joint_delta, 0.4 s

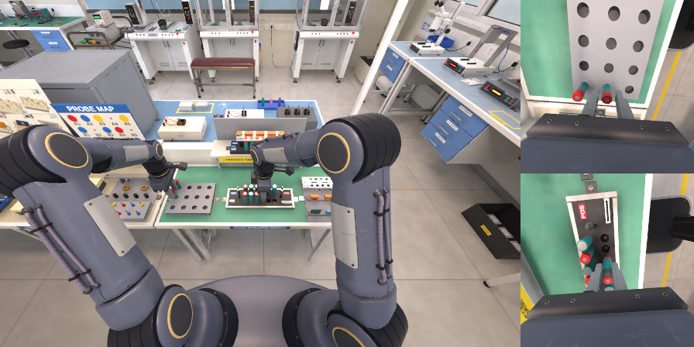R joints -35 47 -13 92 -11 50 -57, 467 -12 80, 0 0 -100, -100 0 0, 17. L joints 12 34 -7 91 -20 50 85, 487 356 63, 0 0 -100, -100 0 0, 30. Torso joints 538. Base. Head 0 50. Camera 50 1 697, 64 0 -77, 0 -100 0

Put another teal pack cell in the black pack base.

R502506500502499491500483 L500500500500500500500500 B500500500
